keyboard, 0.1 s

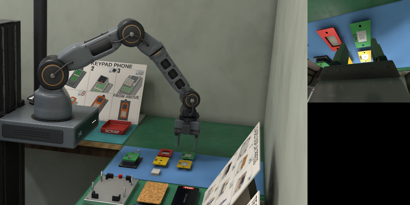R 161 637 1903, 0 100 0, 98 0 -20, 59. Base. Camera 692, 1 24 97, 100 -5 0

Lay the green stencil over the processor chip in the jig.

> d2 f4 w2
